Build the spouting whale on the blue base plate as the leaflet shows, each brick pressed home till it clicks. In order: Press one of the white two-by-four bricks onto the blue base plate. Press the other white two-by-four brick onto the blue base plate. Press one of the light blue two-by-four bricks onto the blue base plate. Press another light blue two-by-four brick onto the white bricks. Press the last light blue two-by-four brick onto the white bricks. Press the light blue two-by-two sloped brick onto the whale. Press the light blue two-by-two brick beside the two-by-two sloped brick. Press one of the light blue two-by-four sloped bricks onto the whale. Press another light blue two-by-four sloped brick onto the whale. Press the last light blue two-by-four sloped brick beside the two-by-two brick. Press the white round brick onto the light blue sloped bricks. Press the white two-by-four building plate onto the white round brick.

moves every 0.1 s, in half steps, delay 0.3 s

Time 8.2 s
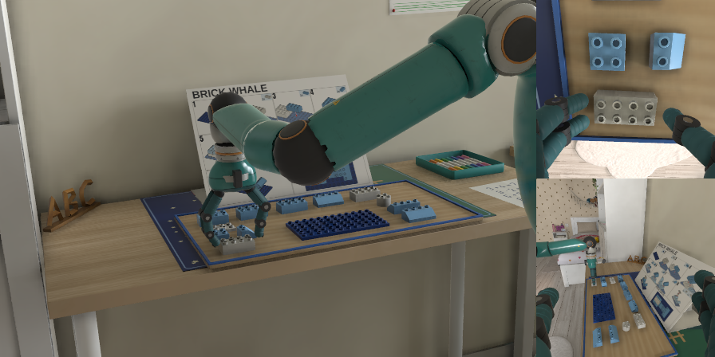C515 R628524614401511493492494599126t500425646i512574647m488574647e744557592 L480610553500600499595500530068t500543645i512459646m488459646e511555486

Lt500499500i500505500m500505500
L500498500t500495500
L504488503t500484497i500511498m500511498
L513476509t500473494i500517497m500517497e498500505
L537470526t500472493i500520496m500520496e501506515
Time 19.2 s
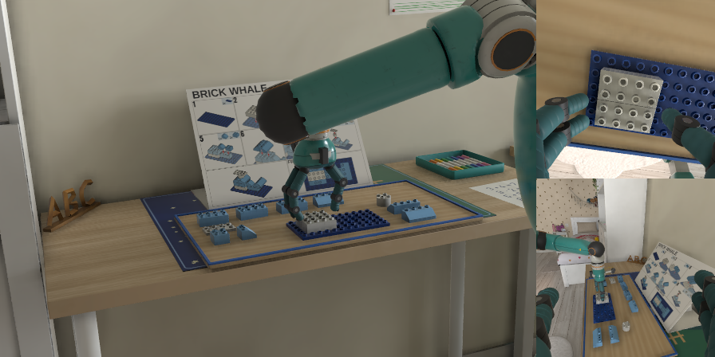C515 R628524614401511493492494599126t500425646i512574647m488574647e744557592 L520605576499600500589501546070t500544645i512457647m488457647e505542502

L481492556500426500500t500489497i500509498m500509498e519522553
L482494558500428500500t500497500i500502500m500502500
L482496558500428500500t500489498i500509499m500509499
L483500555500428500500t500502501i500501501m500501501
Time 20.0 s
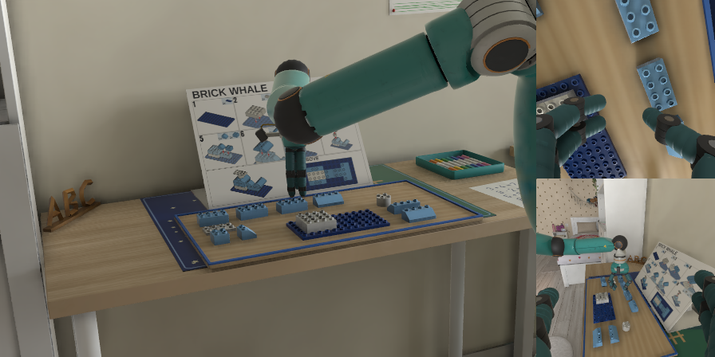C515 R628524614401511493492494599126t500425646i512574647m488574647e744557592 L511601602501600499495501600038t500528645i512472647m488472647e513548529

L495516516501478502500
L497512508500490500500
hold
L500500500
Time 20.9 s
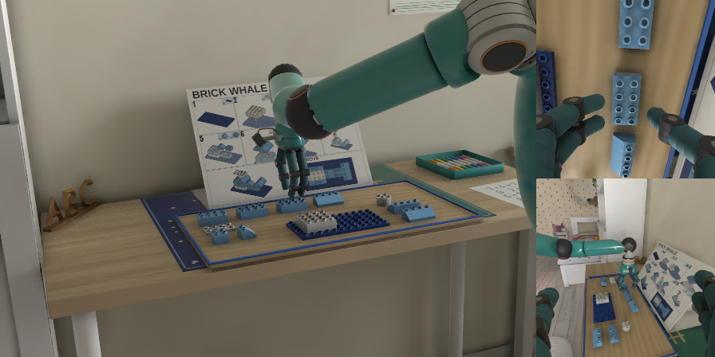C515 R628524614401511493492494599126t500425646i512574647m488574647e744557592 L509604609501600499464501593040t500529645i512472647m488472647e517548536

L501528502t500496500i500505500m500505500
L500524500t500495500
L499516498t500495500i500505500m500506500
L500508500t500495500i500505500m500506500
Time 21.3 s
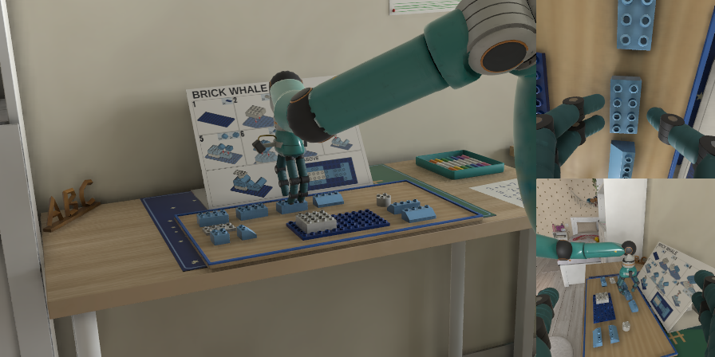C515 R628524614401511493492494599126t500425646i512574647m488574647e744557592 L509608610500600499464501593040t500529645i512472647m488472647e517550536

L500504500t500495500i500505500m500506500
Lt500499500i500501500m500501500
L502500499t500491497i500508497m500508497
L504492496t500481492i500515494m500515494
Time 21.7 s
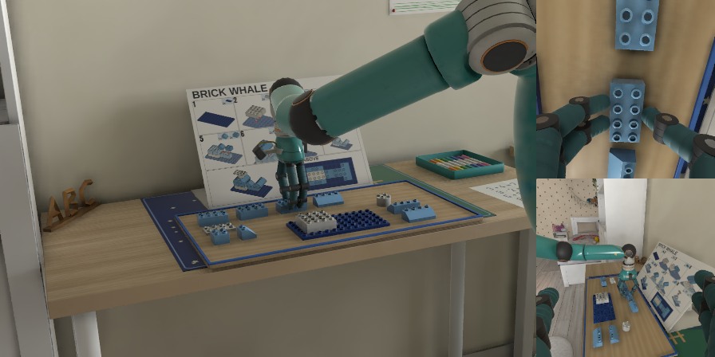C515 R628524614401511493492494599126t500425646i512574647m488574647e744557592 L509611609500600499464501593028t500524646i512478647m488478647e518551536

L512480488t500474488i500520492m500520492
L529466468500502500500t500475489i500518493e486508467
L550460448i500519493
L561462434499504498500
L569462428499506498500e475496441
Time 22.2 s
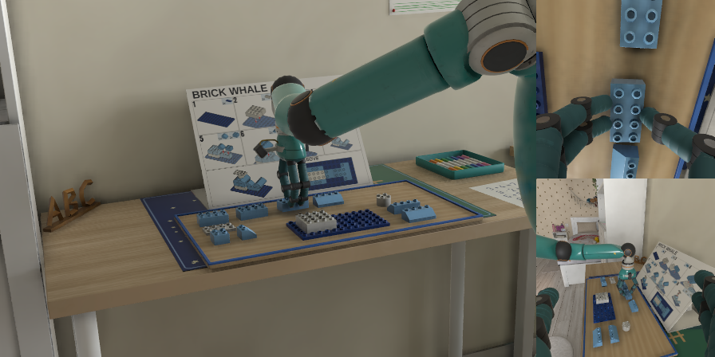C515 R628524614401511493492494600126t500425646i512574647m488574647e744557592 L510609608500600499464500593026t500522645i512480646m488480646e517551534

L574472423e472484443
L573484426499504498500e472472447
L559514439499504498500e484488459
L541538457
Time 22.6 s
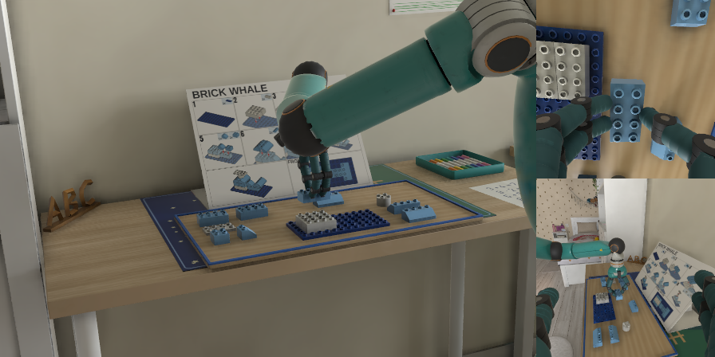C515 R628524614401511493492494599126t500425646i512574647m488574647e744557592 L523601595500600500467500594025t500522645i512480646m488480646e513552522

L523544475
L508530494499502498500
L502516499
L500506500
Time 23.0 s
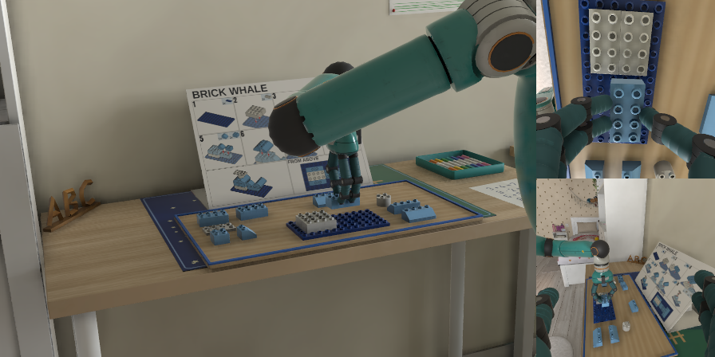C515 R628524614401511493492494599126t500425646i512574647m488574647e744557592 L535603582500600500469500595025t500522645i512480646m488480646e509551512

hold
hold
L495502498504500503500
L489504496508500503500
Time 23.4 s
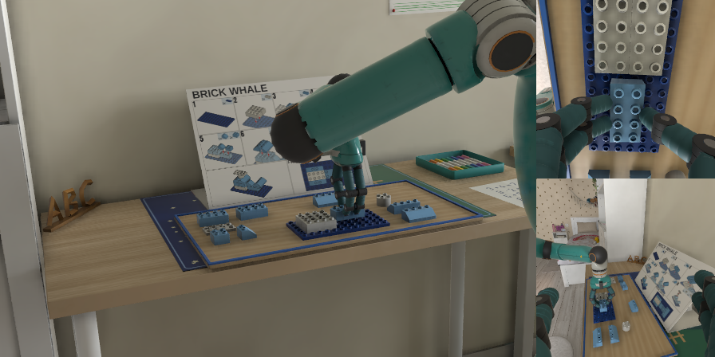C515 R628524614401511493492494599126t500425646i512574647m488574647e744557592 L536607581501600500470500595025t500522645i512480646m488480646e510552511

L492506497
L497510499
L500512500
L500514500
L502518499
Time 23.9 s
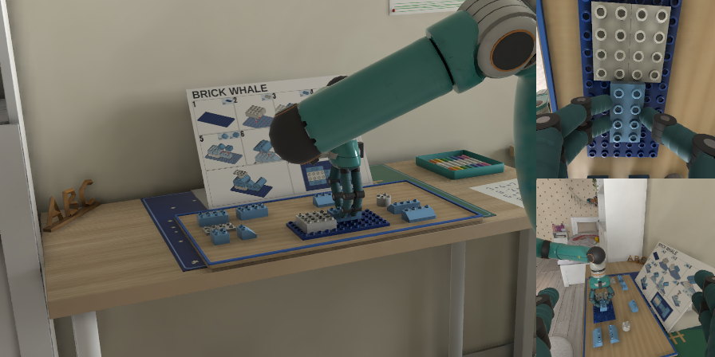C515 R628524614401511493492494599126t500425646i512574647m488574647e744557592 L535608581499600503470497595025t500522645i512480646m488480646e509552509

L501522497
L502526495
L502530495
hold
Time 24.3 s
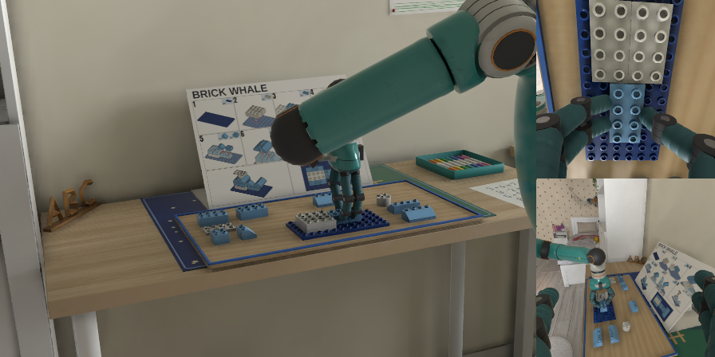C515 R628524614401511493492494599126t500425646i512574647m488574647e744557592 L535609581499600504470496595025t500522645i512480646m488480646e510553509

hold
hold
L501510497t500487496i500510498m500510498
L500500500500500500500t500500501i500501500m500501500
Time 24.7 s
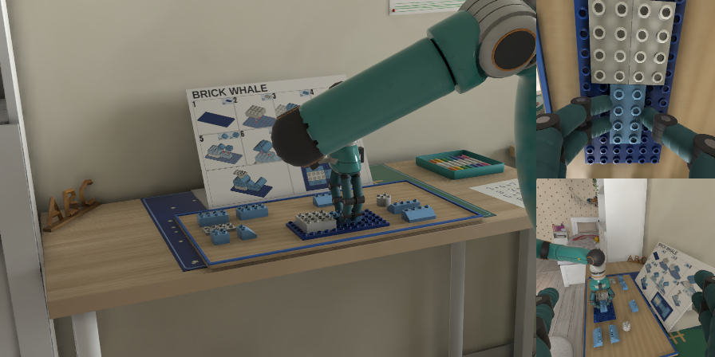C515 R629524614401511493492494600126t500425646i512574647m488574647e744557592 L535610581499600504470496595025t500522645i512480645m488480645e510553508

L500500500t500501500i500499500m500499500
L500498500t500502500i500498500m500498500
L498488501t500503500i500497500m500497500
L492474502500506500500t500508500i500491500m500491500
L468460507500522504500t500516500i500483500m500483500
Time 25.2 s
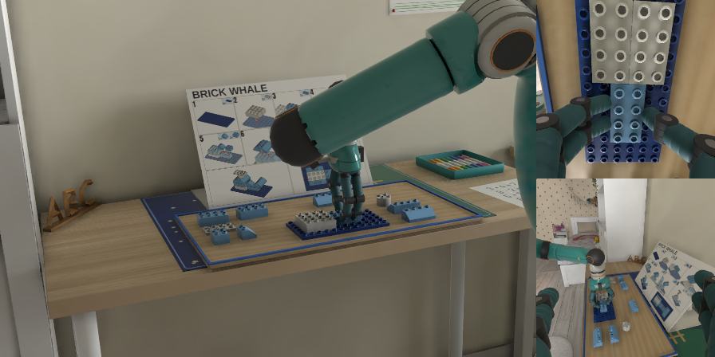C515 R628524614401511493492494600126t500425646i512574647m488574647e744557592 L535610581499600504470496595029t500524645i512479646m488479646e510553508

L441458511497540508500t500517500i500481500m500481500
L421470517496552511500
L413484518496558511500t500506500m500492500
L409494518499562512500i500497500
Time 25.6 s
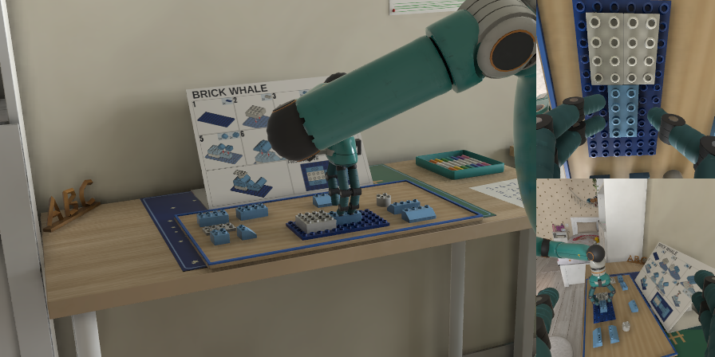C515 R628524614401511493492494599126t500425646i512574647m488574647e744557592 L532604581498600504477495597046t500533645i512470646m488470646e508549508

L406498518502564513500
L408502517504564512500
L408502517504562512500
L408506517506562513500
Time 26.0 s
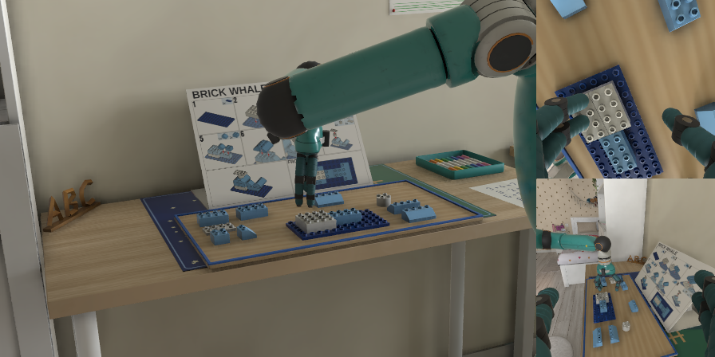C515 R628524614401511493492494599126t500425646i512574647m488574647e744557592 L513600585492600504519497598071t500545645i512457646m488456646e505541509

L407506519508564512500
L408508517508564512500
L408508517510562511500
L416510515509556509500
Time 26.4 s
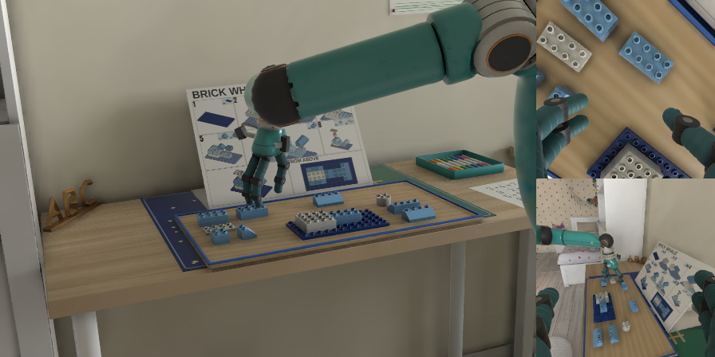C515 R628524614401511493492494599126t500425646i512574647m488574647e744557592 L493601589488599512562498579072t500545645i512456646m488456646e503536507

L428512513508548507500
L451514509504534504500
L471514505504520503500
hold
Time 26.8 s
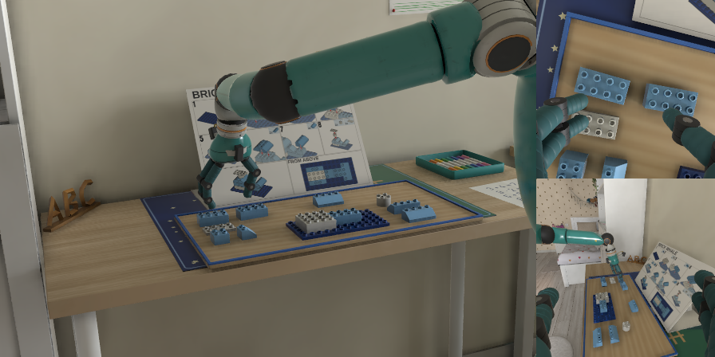C515 R628524614401511493492494599126t500425646i512574647m488574647e744557592 L474602593490597523590499544072t500545645i512456646m488456646e503535509

L497504499
hold
hold
L500512500
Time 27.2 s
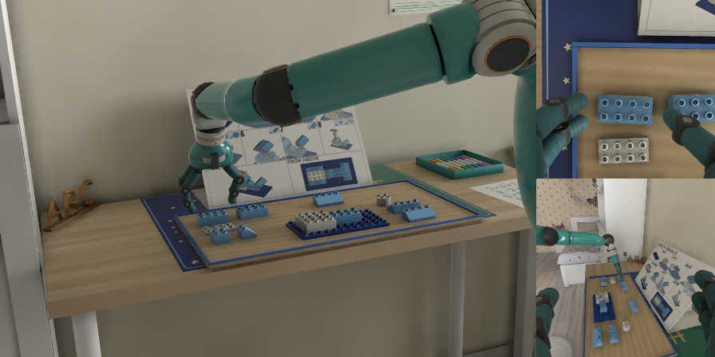C515 R628524614401511493492494599126t500425646i512574647m488574647e744557592 L466605594493596528596500527072t500545645i512456646m488456646e504537512

L500524500
L500530500
L500528500t500496500i500505500m500504500
L501524502t500495500m500505500
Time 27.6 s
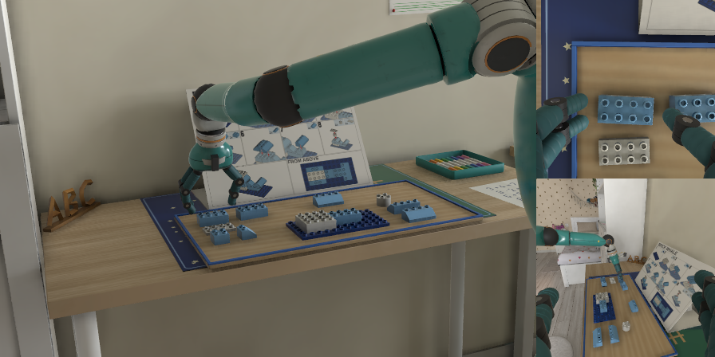C515 R628524614401511493492494599126t500425646i512574647m488574647e744557592 L466607594492596527596500527072t500545645i512456646m488456646e504538512

L500516500t500495500i500505500m500505500
L500508500t500495500i500505500m500505500
Lt500495500i500505500m500505500
Lt500501500i500500501m500505500
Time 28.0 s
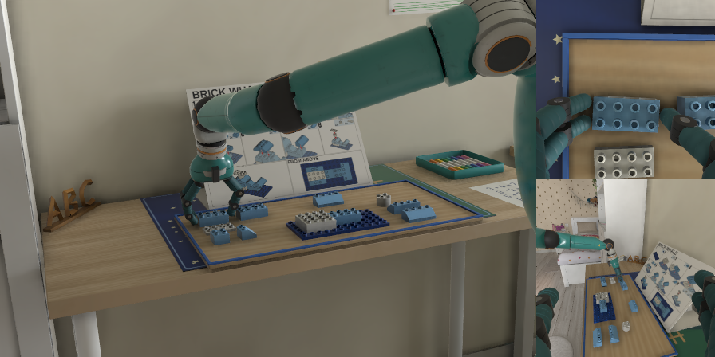C515 R628524614401511493492494599126t500425646i512574647m488574647e744557592 L466612594492596527596500527065t500541645i512460646m488459646e505540513

L501498502t500491499i500507500m500507500
L503486501t500480496i500515498m500514498
L504470500500498500500t500471492i500521495m500519496
L517444494500488500500t500473493m500520496
L535426489500474500500t500472492i500522495m500522495
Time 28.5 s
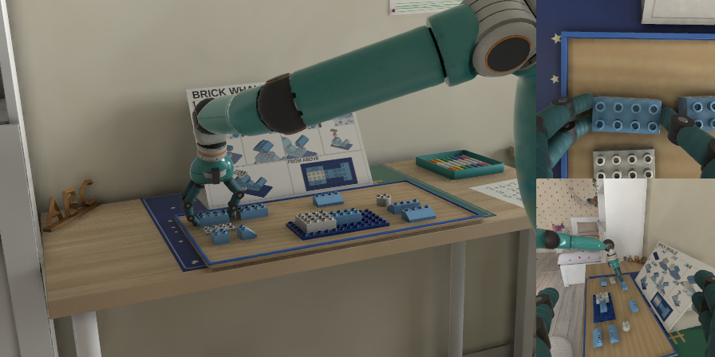C515 R628524614401511493492494599126t500425646i512574647m488574647e744557592 L466612594492596527596500527060t500539646i512463647m488463647e505541514

L556438483500454500500
L576464478499440498500e493484463
L584486476499434498500
L583494479499434498500
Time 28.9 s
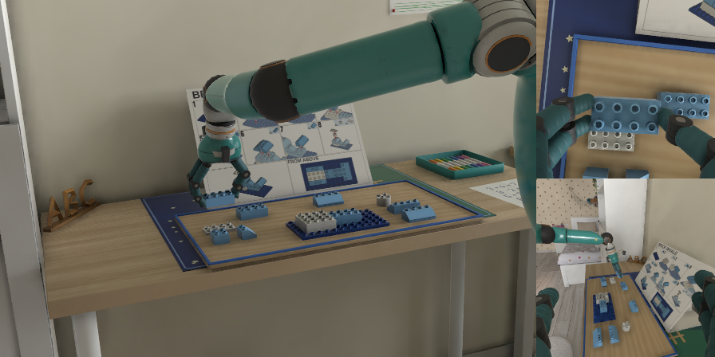C515 R628524614401511493492494599126t500425646i512574647m488574647e744557592 L471600593488596526591501541058t500537645i512463646m488463646e503535508

L583502479499434498500
L583506479500434500500
L585510478500432500500
L582510477499432498500
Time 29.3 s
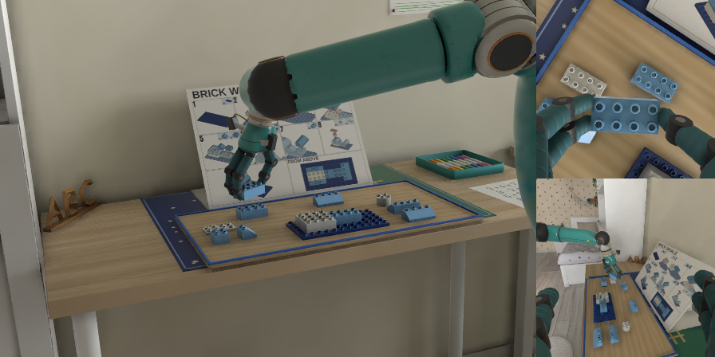C515 R628524614401511493492494599126t500425646i512574647m488574647e744557592 L489596588477596518562501578057t500537645i512463646m488463646e502533503

L581514478499434498500
L580516481499434498500
L575516481499440498500e518532536
L562516485500450500500e510510533
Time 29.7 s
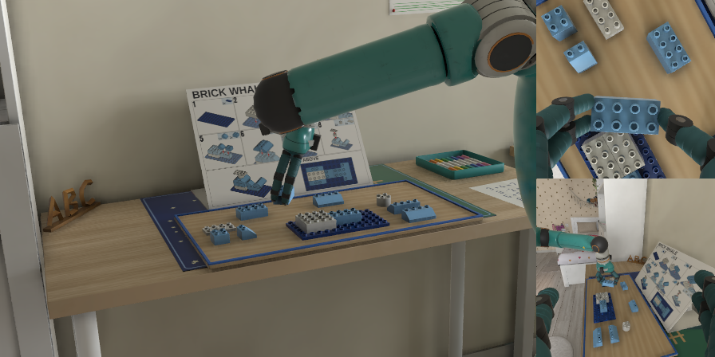C515 R628524614401511493492494599126t500425646i512574647m488574647e744557592 L507598582471596505517500598057t500537645i512463646m488463646e504539507

L542518490500464500500e505500524
L525516492499478498500e504500516
L512508496499490498500
L504504498
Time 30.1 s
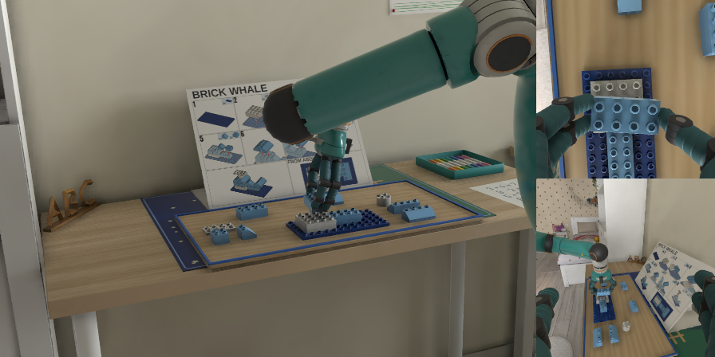C515 R628524614401511493492494599126t500425646i512574647m488574647e744557592 L522602579471596493477500597057t500537645i512463646m488463646e507545514

hold
hold
L500502500498498501500
L500504500e498490505
L500508500e496484504
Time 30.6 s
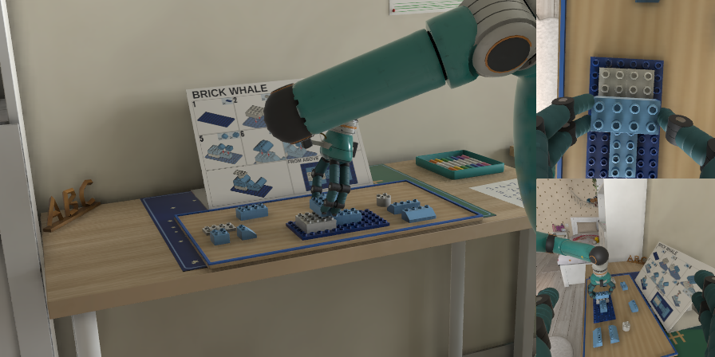C515 R628524614401511493492494599126t500425646i512574647m488574647e744557592 L524603578473596491470501595057t500537645i512463646m488463646e507545516

L498510501e496488502
L500514500
L500512500
L502516499
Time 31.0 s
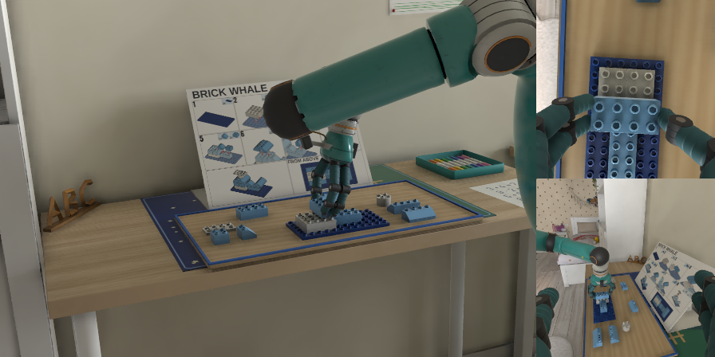C515 R628524614401511493492494599126t500425646i512574647m488574647e744557592 L524604578472595490469501595057t500537645i512463646m488463646e507543517

L501522497
L502526495499500498500
L502528495
L502524495
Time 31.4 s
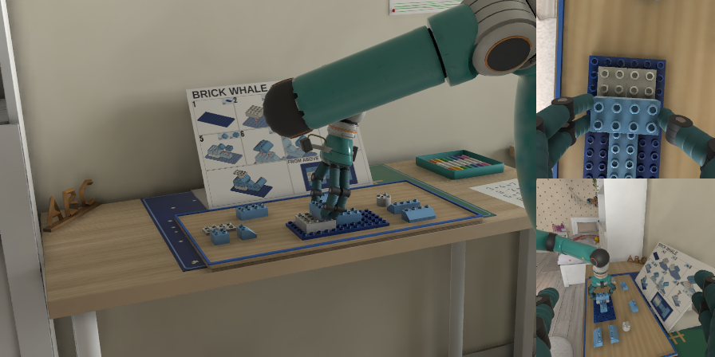C515 R628524614401511493492494599126t500425646i512574647m488574647e744557592 L524605578472595490469501595057t500537645i512463646m488462646e507543517

hold
hold
L501510497t500486498i500511499m500511499
L500500500500500500500t500499500i500500501m500500501
L500500500t500501500i500498500m500498500
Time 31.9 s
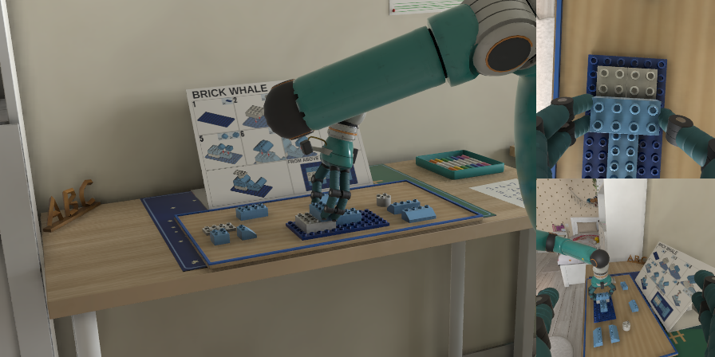C515 R629524614401511493492494600126t500425646i512574647m488574647e744557592 L524606578472595490469501595057t500537644i512463646m488463646e507544517

L500498500t500502500i500498500m500498500
L500486500t500503500i500497500m500497500
L498468501500502500500t500506500i500495500m500495500
L494440505500508500500m500496500e486456503
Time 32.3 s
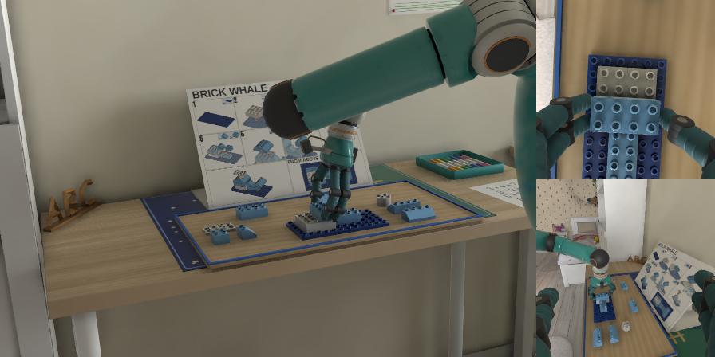C515 R628524614401511493492494600126t500425646i512574647m488574647e744557592 L524606578472595490469501595062t500539645i512461646m488460646e507544517

L487422509500518500500t500504501e481432503
L470430520500536500500
L455456527500554500500
L446484531500564500500
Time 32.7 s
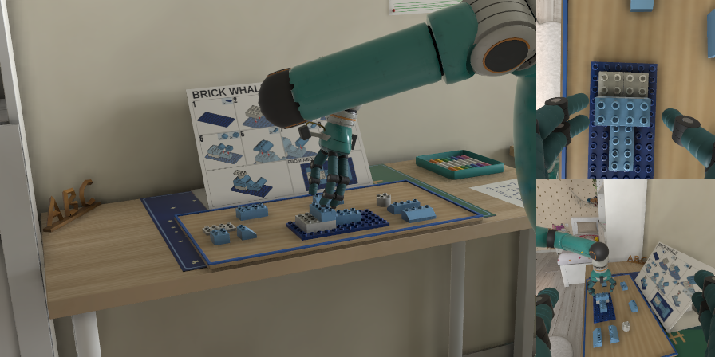C515 R628524614401511493492494599126t500425646i512574647m488574647e744557592 L523597579471595492473500596071t500545645i512456646m488456646e506539517

L444502535500566500500
L446516536500566500500e495498476
L445522534500564500500
L445528534500566500500
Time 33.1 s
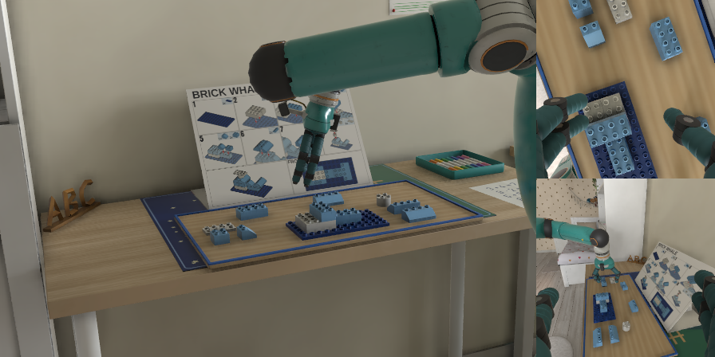C515 R628524614401511493492494599126t500425646i512574647m488574647e744557592 L513589585470595504513500599073t500546646i512456646m488456646e503528514

L444528535500566500500
L445534534500566500500
L447536533500564500500
L451534531501558502500
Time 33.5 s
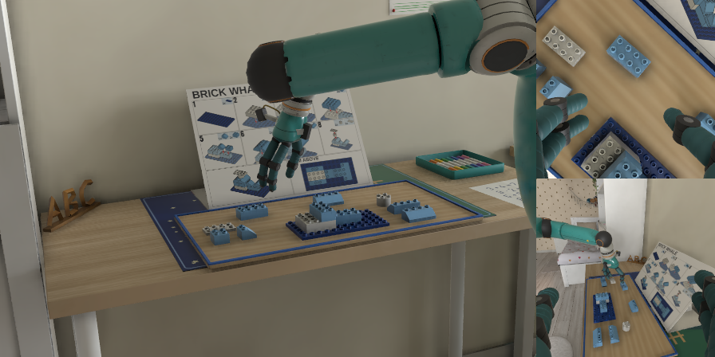C515 R628524614401511493492494599126t500425646i512574647m488574647e744557592 L501594593476596516558501581073t500546646i512456646m488456646e502528510

L456532528503550501500
L470528520502536499500
L485522510500522500500
L493512504
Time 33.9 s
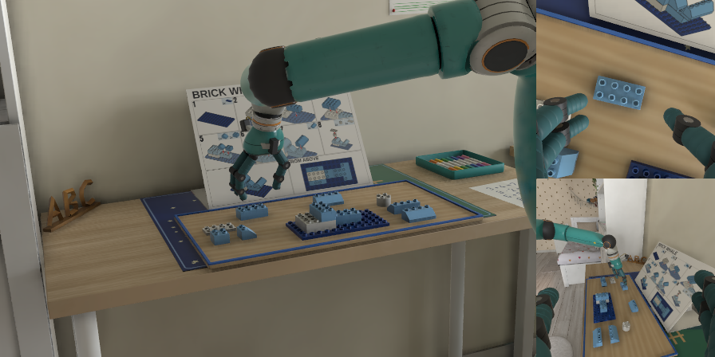C515 R628524614401511493492494599126t500425646i512574647m488574647e744557592 L490601600486596525588501548073t500546646i512456646m488456646e502530512

hold
hold
hold
hold
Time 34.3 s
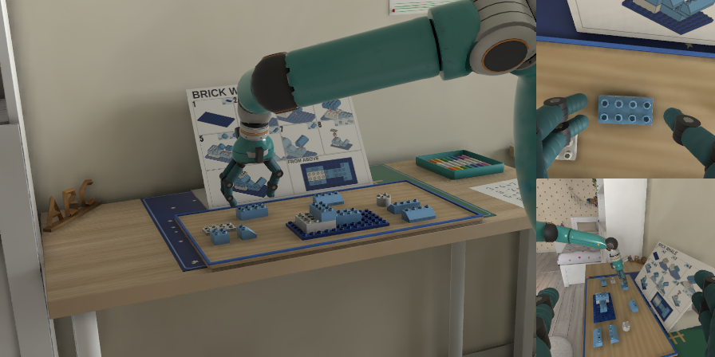C515 R628524614401511493492494599126t500425646i512574647m488574647e744557592 L487605602490596526593500536073t500546646i512456646m488456646e503533514

L500510500
L502522499
L502530499
L500528500t500496500i500504500m500505500
L498522501t500495500i500505500
L500516500i500505500m500505500
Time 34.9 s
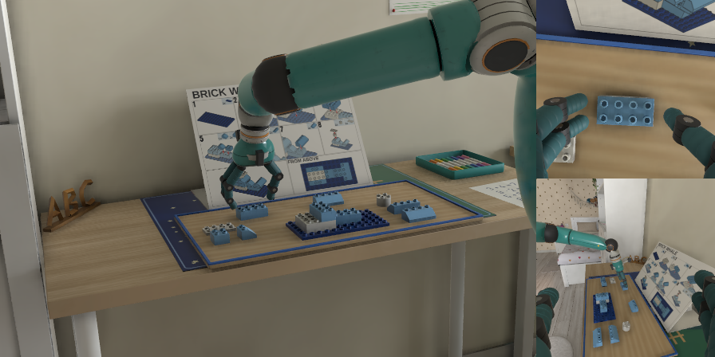C515 R628524614401511493492494599126t500425646i512574647m488574647e744557592 L487607602490596526593500536073t500546646i512456646m488456646e504534514

L500510500t500495500i500505500m500505500
Lt500495500i500505500m500505500
Lt500495500i500505500m500505500
L500498500i500503500m500503500
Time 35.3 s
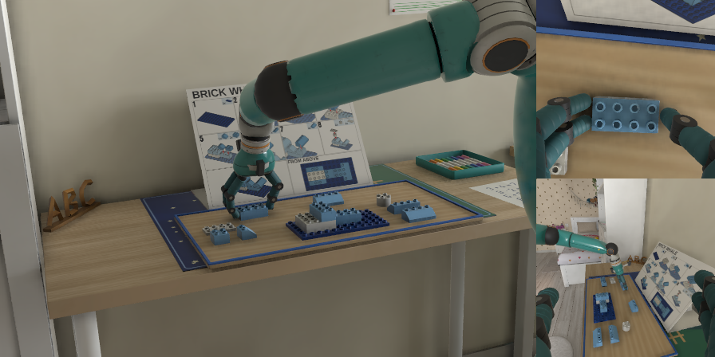C515 R628524614401511493492494599126t500425646i512574647m488574647e744557592 L487612602490596526593500536064t500542646i512460646m488461646e504536515

L503488496500494500500t500485497i500511499m500511499
L509478491500486500500t500475494i500518497m500518497
L522474480500468500500t500473493i500521496m500521496
L534476470500452500500t500472492i500522495m500522495
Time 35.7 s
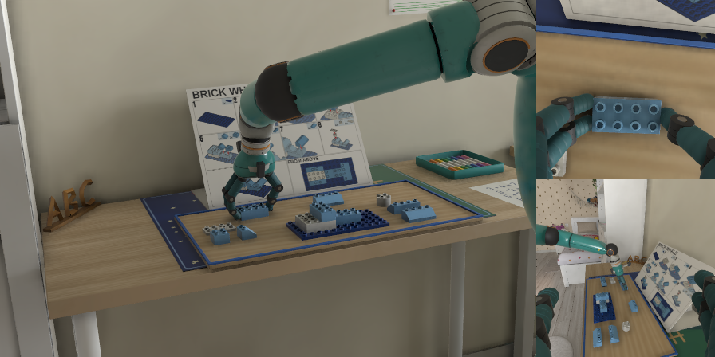C515 R628524614401511493492494599126t500425646i512574647m488574647e744557592 L487612602490596526593500536060t500540646i512462647m488463646e504536515

L540478464500440500500m500523495
L541482462500436500500t500473493
L543484461500434500500
L545486460499432498500
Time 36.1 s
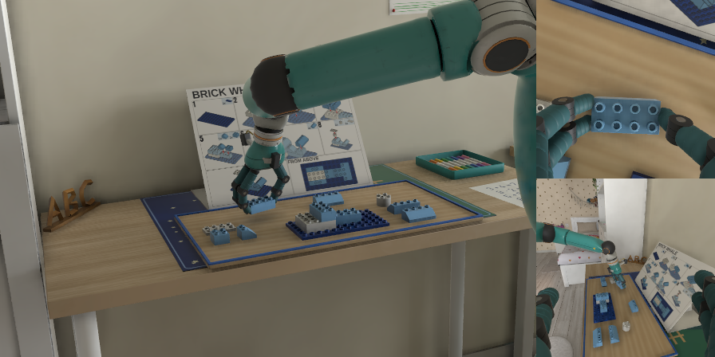C515 R628524614401511493492494599126t500425646i512574647m488574647e744557592 L492607597482596523580501560058t500538645i512463647m488463646e503533511

L543488461499432498500
L543490461499432498500
L543492461500432500500
L541492462498434501500
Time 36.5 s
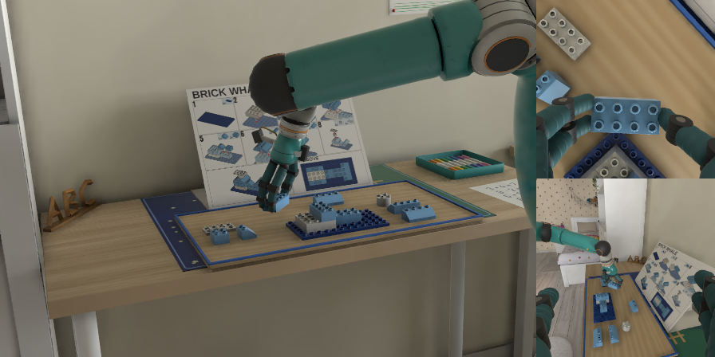C515 R628524614401511493492494599126t500425646i512574647m488574647e744557592 L502603588473596512541500591057t500538645i512463646m488463646e502532509

L537496466497440499500
L532502471499448498500
L523510480500464500500
L512514488500480500500
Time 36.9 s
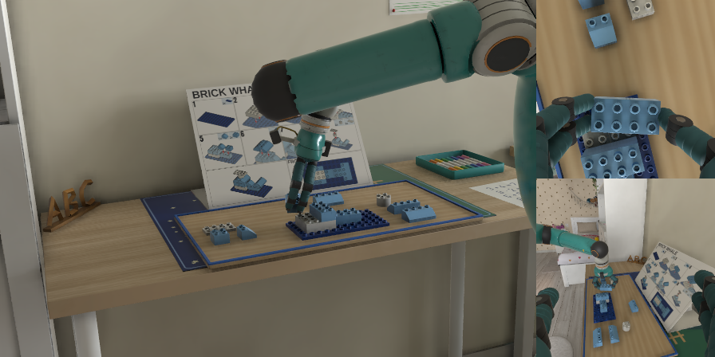C515 R628524614401511493492494599126t500425646i512574647m488574647e744557592 L510601579470596497493501600057t500538645i512463646m488463646e503535510

L504510496497492499500
hold
L501500502500500500500
L500500500
